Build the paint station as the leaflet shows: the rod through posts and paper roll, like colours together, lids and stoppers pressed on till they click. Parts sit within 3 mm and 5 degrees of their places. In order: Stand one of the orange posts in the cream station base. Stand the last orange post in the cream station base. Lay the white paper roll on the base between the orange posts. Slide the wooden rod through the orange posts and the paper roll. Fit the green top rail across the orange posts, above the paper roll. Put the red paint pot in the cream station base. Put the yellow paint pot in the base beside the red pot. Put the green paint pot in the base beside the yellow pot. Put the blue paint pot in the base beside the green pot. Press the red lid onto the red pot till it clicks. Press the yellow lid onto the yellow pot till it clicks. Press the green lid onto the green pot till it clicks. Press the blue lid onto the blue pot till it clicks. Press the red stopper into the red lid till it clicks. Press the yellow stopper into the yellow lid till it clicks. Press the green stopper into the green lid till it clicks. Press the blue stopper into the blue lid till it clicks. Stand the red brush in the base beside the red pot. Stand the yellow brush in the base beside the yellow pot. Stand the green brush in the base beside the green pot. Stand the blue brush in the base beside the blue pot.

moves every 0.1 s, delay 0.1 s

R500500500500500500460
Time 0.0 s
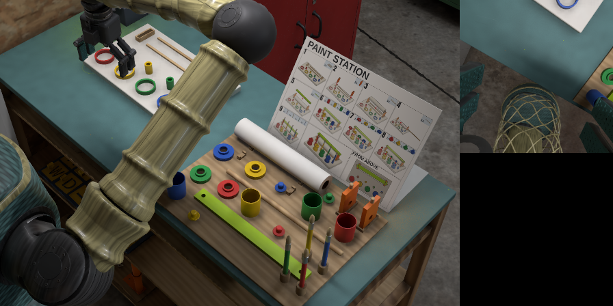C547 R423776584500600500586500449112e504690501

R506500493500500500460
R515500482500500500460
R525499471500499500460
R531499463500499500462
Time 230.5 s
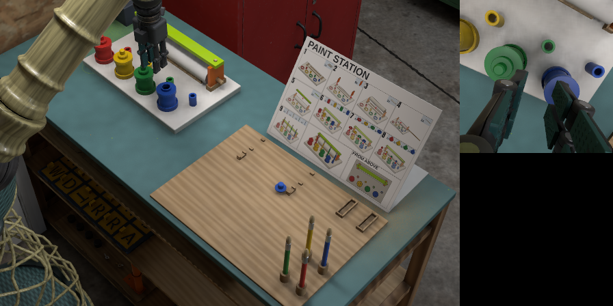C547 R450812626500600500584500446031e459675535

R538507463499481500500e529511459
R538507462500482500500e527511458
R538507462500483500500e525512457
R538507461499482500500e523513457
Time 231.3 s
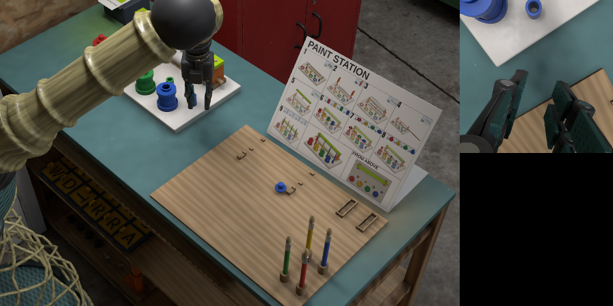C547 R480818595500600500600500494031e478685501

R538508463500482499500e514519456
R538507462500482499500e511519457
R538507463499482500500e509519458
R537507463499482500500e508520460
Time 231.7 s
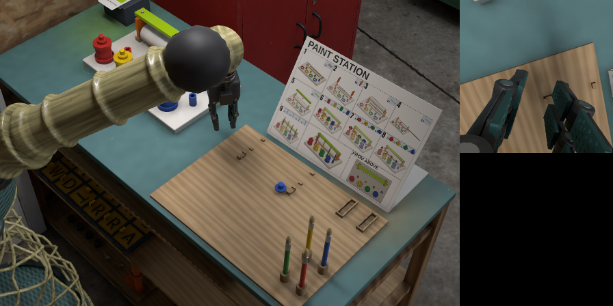C547 R497821578500600501598499521031e484693482

R537508463500482500500e506520460
R538507462500482499500e504520461
R537508462500482499500e502520464
R537508463500482499500e501520467
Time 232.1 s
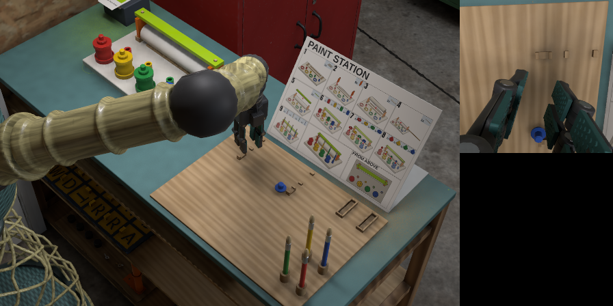C547 R513825562500600501588500547031e487702464

R535510466500483500500e501520471
R527514474500487500500e502517481
R517517483499491499500e503513492
R507511493
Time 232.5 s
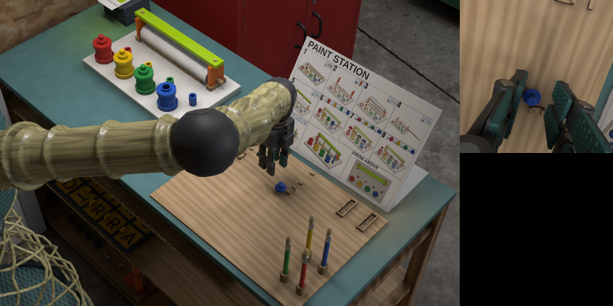C547 R528830547500600502575499567031e487711451

R502503499
R499499500
R499499500500500500500
hold
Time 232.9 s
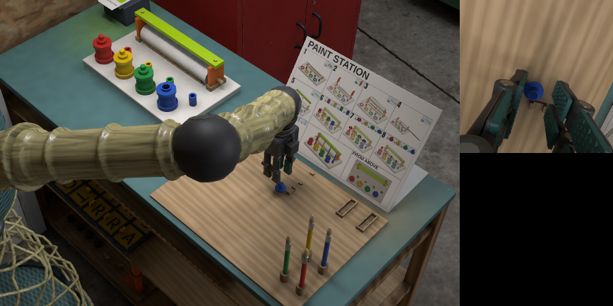C547 R530833545501600501572499569031e488712451

R500500502
R499501502
R499508501
R499517500
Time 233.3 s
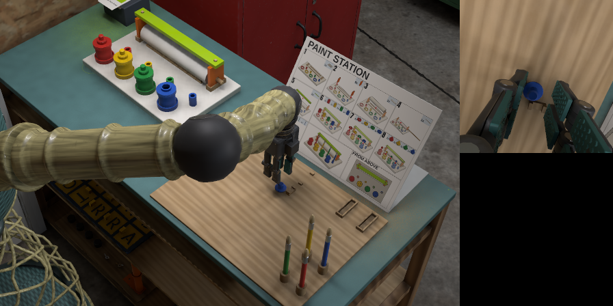C547 R530833545500600501572499569031e488713451

R500521501
R500519501
R499514500
R499508500
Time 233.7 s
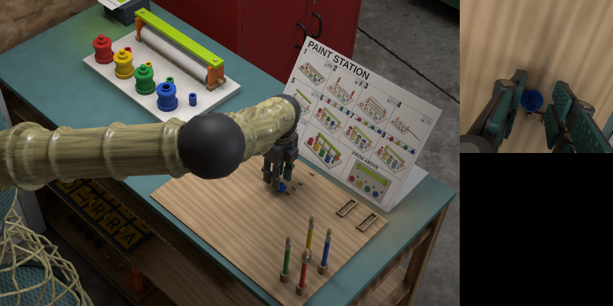C547 R530841545500600500572500569031e490715455

R499503500
hold
hold
R500499500500500500468
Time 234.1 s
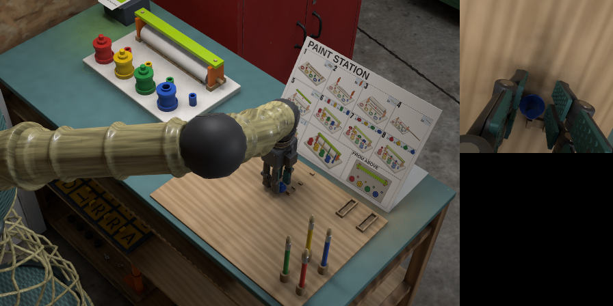C547 R530843545500600501572499569032e490716455

hold
hold
hold
R499500500e501504498
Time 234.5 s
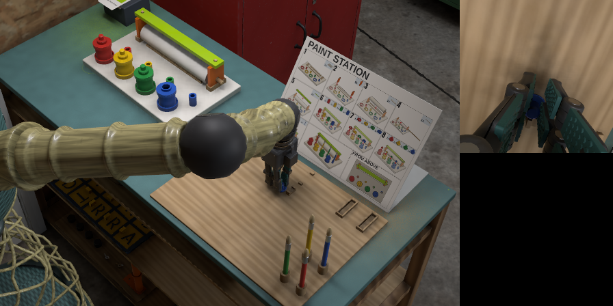C547 R530843545500600501572499569014e490716455

hold
hold
hold
R494489505
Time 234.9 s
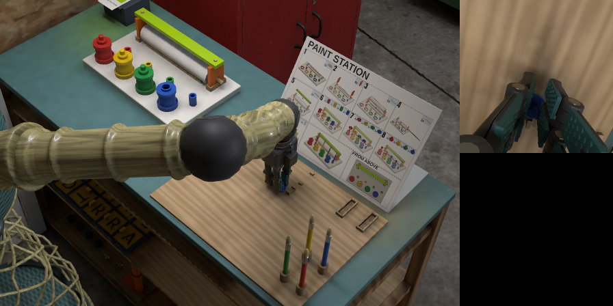C547 R530843545500600501572499569014e490717455

R486479512
R475477524
R467481533e499484522
R462485538e500485527
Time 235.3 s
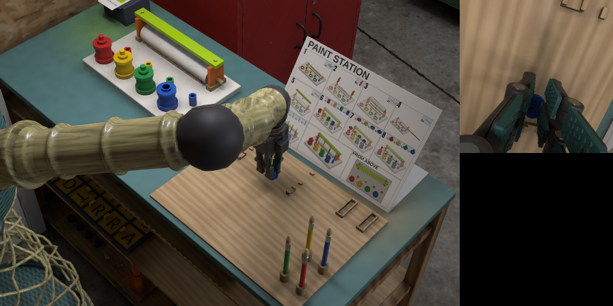C547 R522836552501600501572499569014e489712457

R462487538e499485529
R462487537e498485531
R462486537e497485531
R462486537e497485533
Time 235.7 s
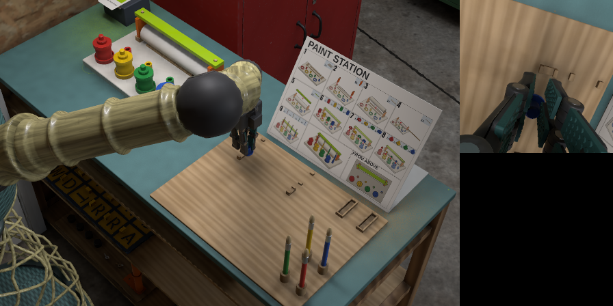C547 R506830569501600501572499569014e489705470

R461487538e496486535
R462487538e495487535
R462487537e493487535
R462486537e492487536
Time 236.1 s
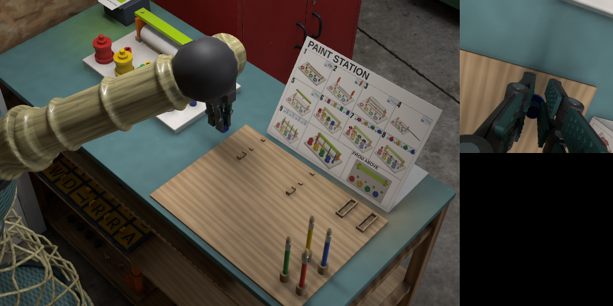C547 R488824587501600500572499569014e486697489

R462487537e491488536
R462487537e490489537
R462487537e489490537
R462486537e487490537
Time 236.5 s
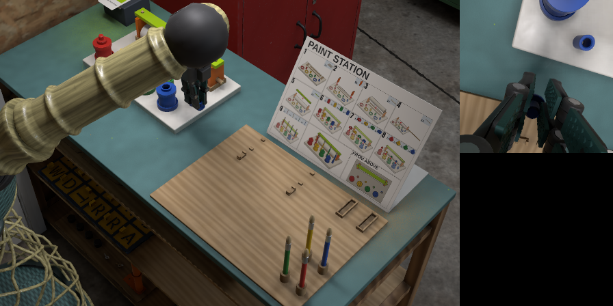C547 R472818603500600500572499569014e481691505

R462487537e486491537
R463488537e485492537
R464490535e485494536
R471499528e489500531
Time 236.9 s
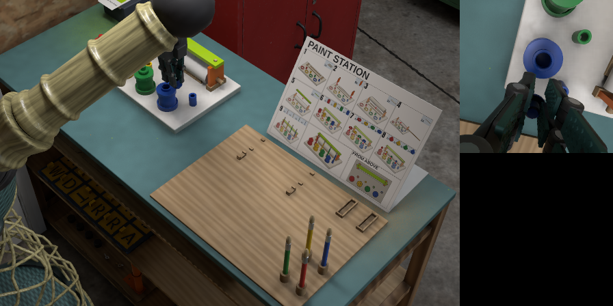C547 R458813617500600500572499569014e477688518

R481507519e494504523
R491508509
hold
hold
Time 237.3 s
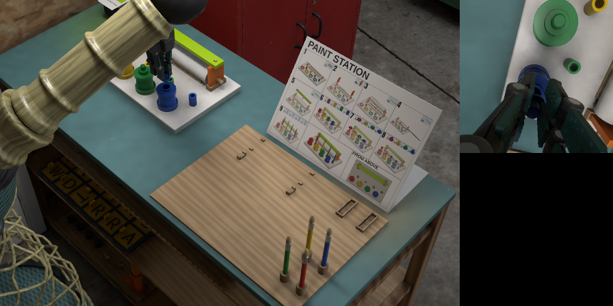C547 R451815624500600501572500569014e473689528

hold
R500508501
R500515501
R501515499
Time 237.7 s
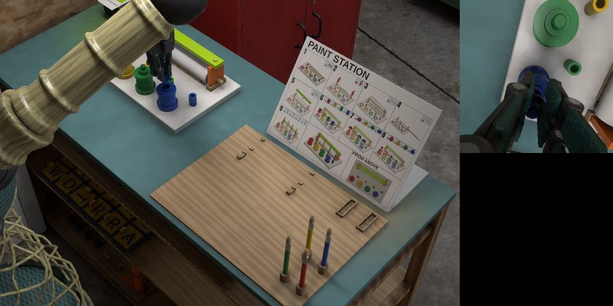C547 R450817624500600501572500569014e473689529

R501510499
R499508499
R499509500
hold
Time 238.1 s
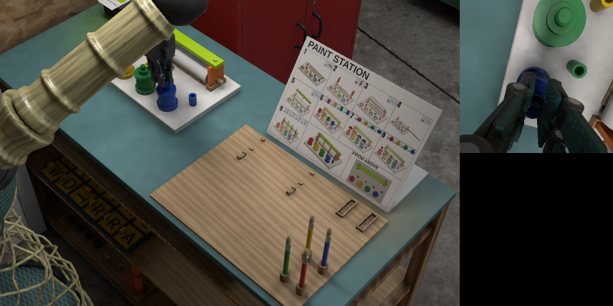C547 R451822624500600501572499569014e474691531

R500502500
hold
hold
R500505500
R500509500e503507503
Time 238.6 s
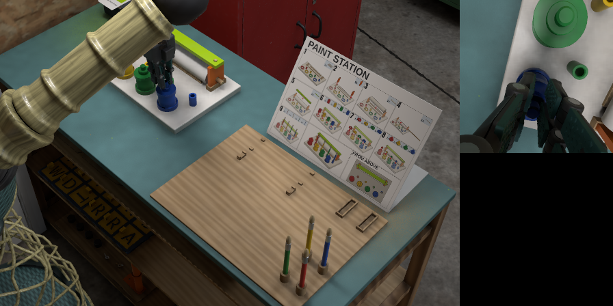C547 R451823624500600501572499569014e474692532

R500513500500500500500e503509504
R500516500
R500515500
hold
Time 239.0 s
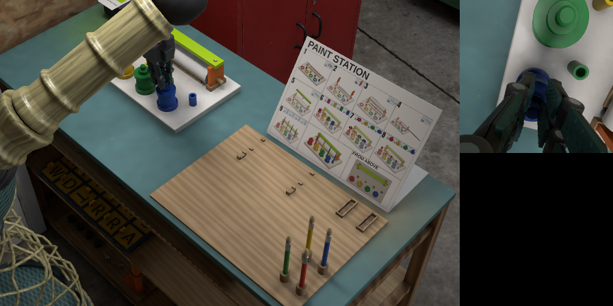C547 R451824624501600500572499569015e473692533

hold
R500509500
R500503500
R500497500
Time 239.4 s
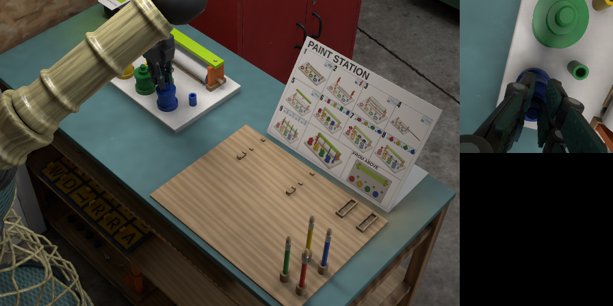C547 R451824624501600500572499569014e473692533

R500492500
R500492500
hold
R500499500
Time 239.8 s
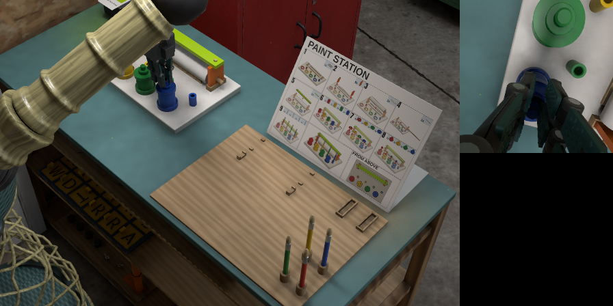C547 R451821624500600501572499569014e473691531

hold
R500500500
R499503500
R499506500
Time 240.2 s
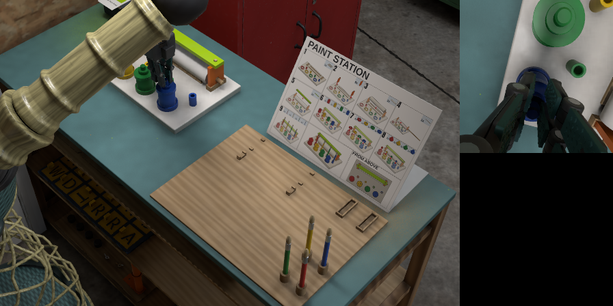C547 R451821624500600501572499569014e473691531

R500505500
R500502500500500500517
hold
R500499500
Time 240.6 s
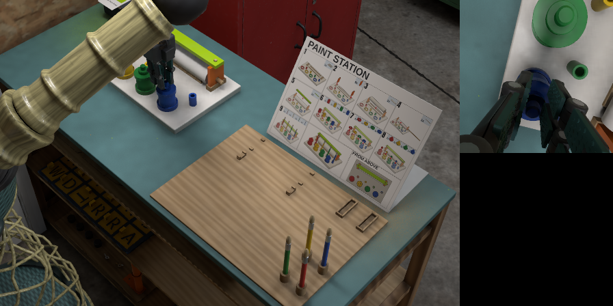C547 R451823624500600501572499569031e473692532

hold
R499499500
hold
hold
R501487499e501496492
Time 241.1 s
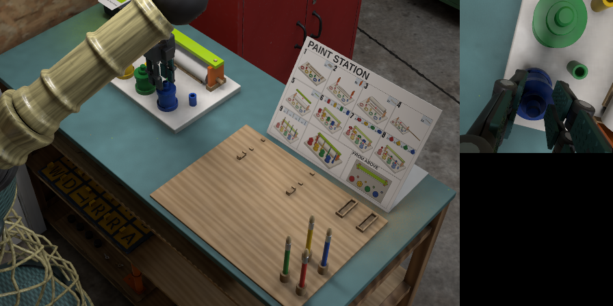C547 R451823624500600501572499569032e473691532

R502472498500501500500e500489485
R503460493500503500500e498482477
R506456487500505500497e496478470
R512458479500509500500e497478463
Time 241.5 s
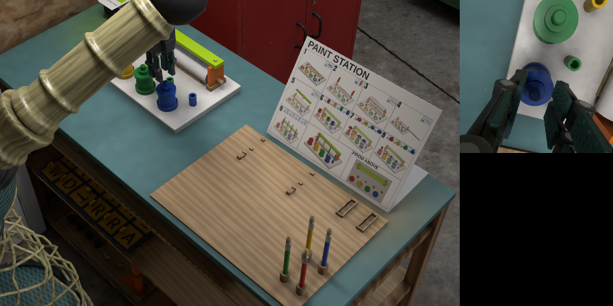C547 R451813623500600501573499568032e473687526

R517463472500512500500e498480458
R521471465499514500500e499483455
R523477461499516500500e499487454
R524481459499517500500e499489453
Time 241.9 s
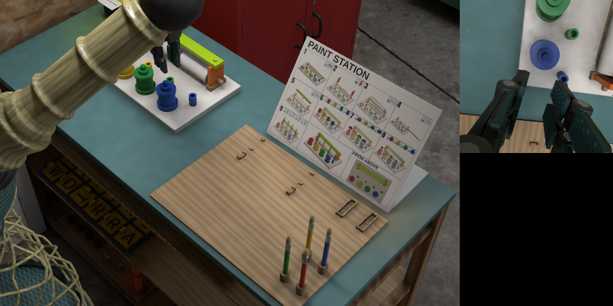C547 R458797611501600501583499555029e472678508

R523486460499517500500
R519496468499513500500
R513506479500509500500
R506507490499505500500
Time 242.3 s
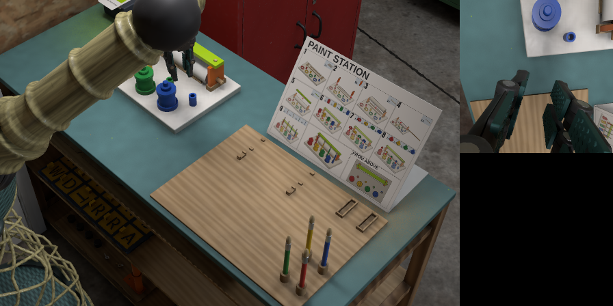C547 R467791595501600501594499535029e471674490

R502503497499502500500
hold
hold
hold
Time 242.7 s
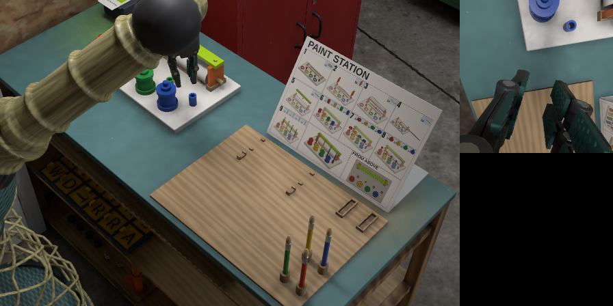C547 R469793592501600501595499531029e471675488

R501501499
R504502497499502500500
R508503493499505501500
R513505489498507501500e498497496
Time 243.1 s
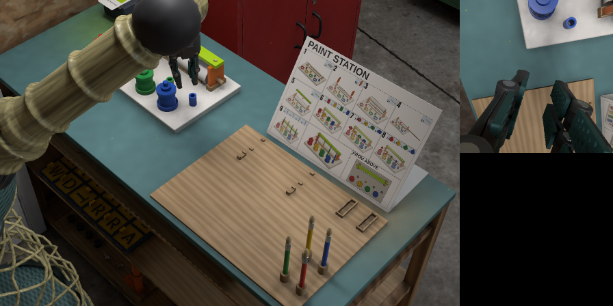C547 R471794591500600500596500527029e472675487

R519507483497509501500e496494497
R523507480497512502500e495493495
R527507476497515502500e494493493
R532507470497516501500e493492492
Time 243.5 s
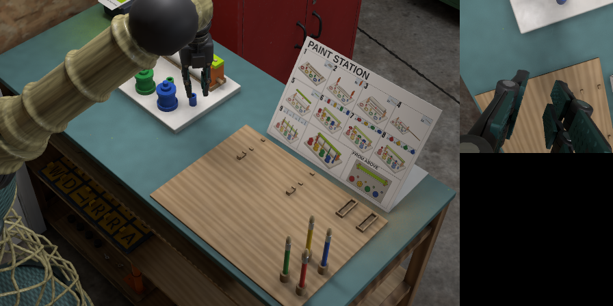C547 R481797582497600496599504510029e470672485

R535507465496518501500e492491491
R538506461496520501500e491490491
R540506456496522501500e490490491
R541504451497524500500e489489489
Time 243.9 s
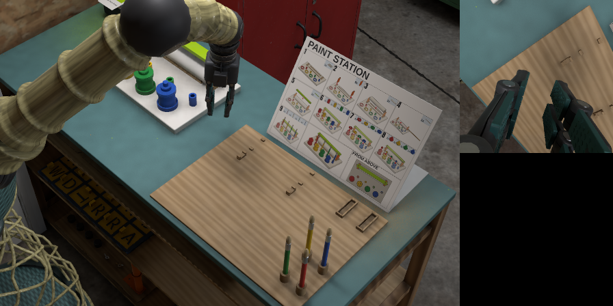C547 R494800568493600493599506485029e467670482

R542502447497525500500e489489488
R542499443497525499500e488488488
R542497440498526499500e487488488
R540495437498526498500e487489488
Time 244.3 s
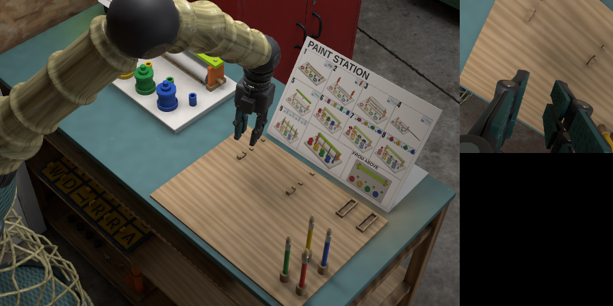C547 R512800544490599493586505450029e463666476

R538493435498526497500e487489488
R535491434499526497500e487489489
R532490434499525497500e487490489
R528488435499524496500e487491489
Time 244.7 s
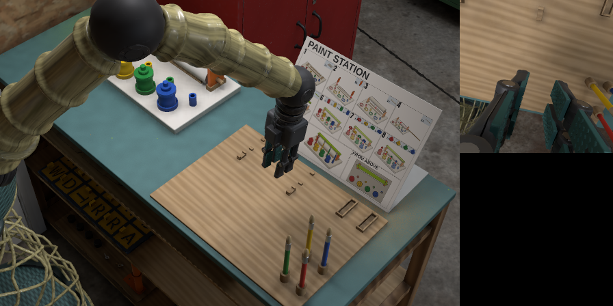C547 R528797516491600497561503421029e458662469

R524488436499522496500e487491490
R521487439500521496500e488492491
R517487444500519496500e489493492
R513488449499517497500e491494493
